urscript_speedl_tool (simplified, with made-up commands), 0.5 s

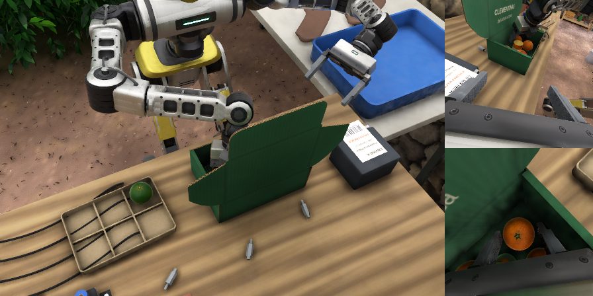R 39 827 492, -3 90 -44, -100 -1 7, 64. L 281 728 740, -67 45 -59, -67 -1 74, 110. Camera 1724, 1 80 60, 100 -2 0

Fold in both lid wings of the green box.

right: speedl(in_tool([0.076, 0.013, -0.163, 0.04, 0.02, -0.06]), a=5)
right: rq_move(186)
left: speedl(in_tool([0.024, -0.035, 0.013, 0.04, -0.15, -0.01]), a=5)
left: rq_move(185)
